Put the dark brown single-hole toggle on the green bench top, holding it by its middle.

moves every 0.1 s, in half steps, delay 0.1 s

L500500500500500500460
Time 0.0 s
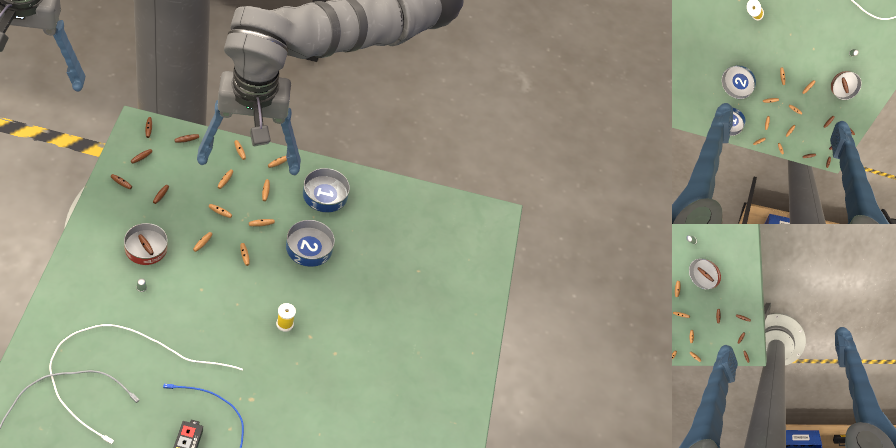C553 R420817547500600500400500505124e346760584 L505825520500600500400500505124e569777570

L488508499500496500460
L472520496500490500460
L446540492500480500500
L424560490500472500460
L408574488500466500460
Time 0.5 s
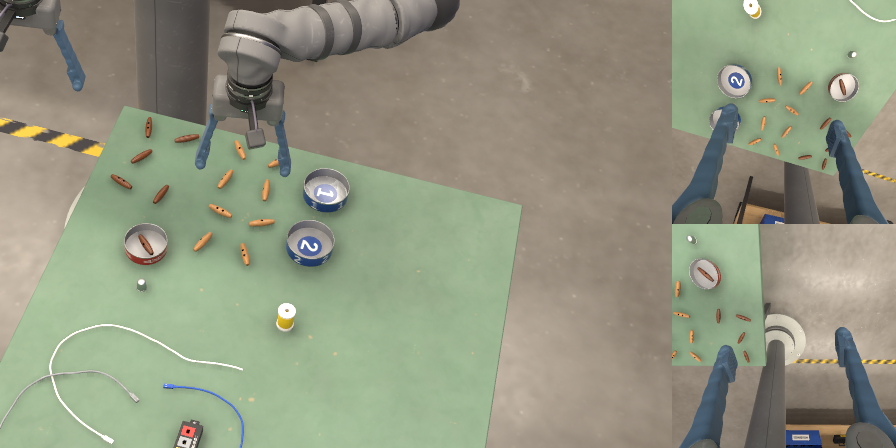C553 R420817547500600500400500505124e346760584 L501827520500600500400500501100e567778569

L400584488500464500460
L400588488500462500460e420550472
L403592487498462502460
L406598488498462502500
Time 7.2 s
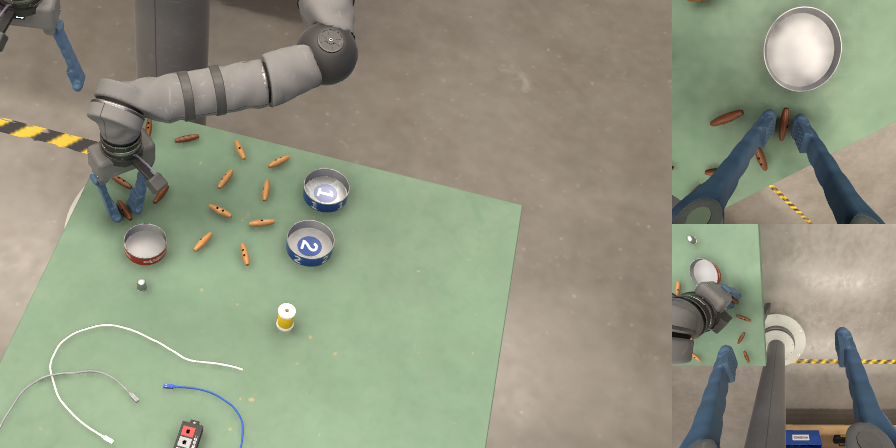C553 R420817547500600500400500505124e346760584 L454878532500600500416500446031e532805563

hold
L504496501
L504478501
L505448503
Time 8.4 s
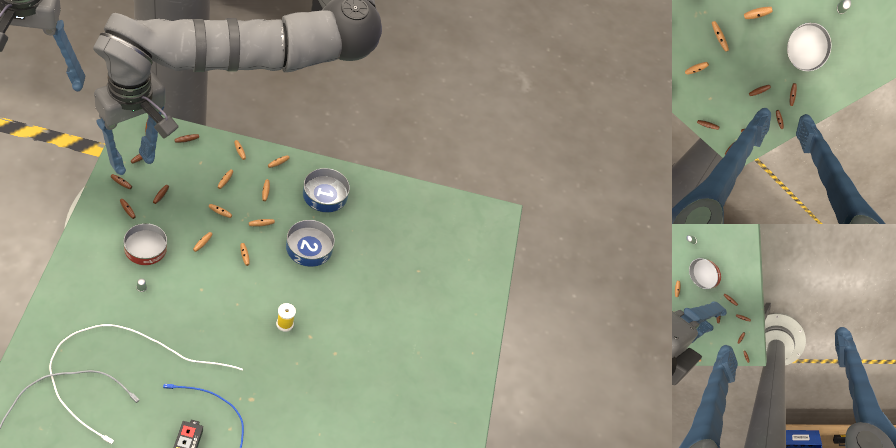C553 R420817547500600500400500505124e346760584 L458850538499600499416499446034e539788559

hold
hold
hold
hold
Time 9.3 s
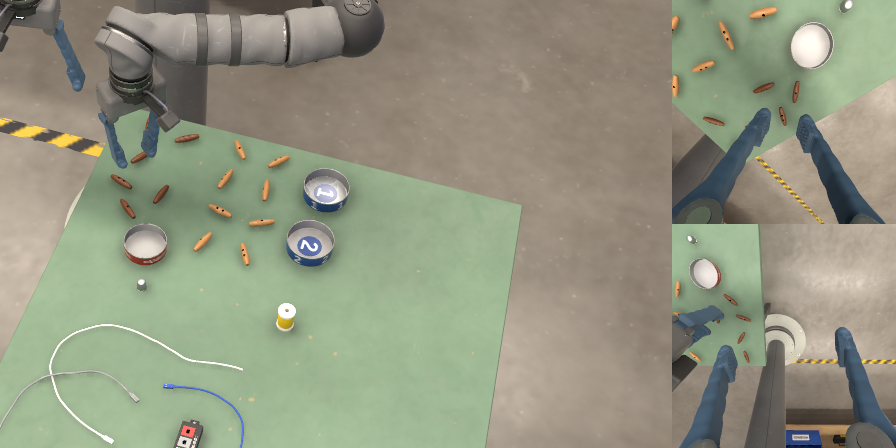C553 R420817547500600500400500505124e346760584 L459848539500600500416500446034e540786559

done
